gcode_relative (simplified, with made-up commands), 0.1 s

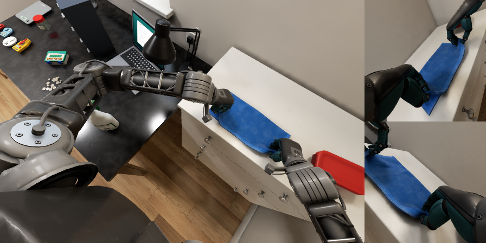R 514 -120 229, 6 3 -100, 93 35 6, 7, tips 16 39 122, 21 60 125, 4 60 124, -13 56 122. L 480 130 256, 1 0 -100, -92 40 -1, 1, tips 15 -42 122, 21 -59 124, 4 -58 124, -13 -55 122. Base. Head 47 69. Camera 198 41 807, 25 26 -93, 73 -69 0

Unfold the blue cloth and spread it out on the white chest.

T1 G91 G1 X0.0 Y0.0 Z0.0 A0.0 B0.0 C0.0 S0.0
T2 G91 G1 X15.0 Y-3.3 Z15.0 A0.0 B0.0 C-1.0 S0.0
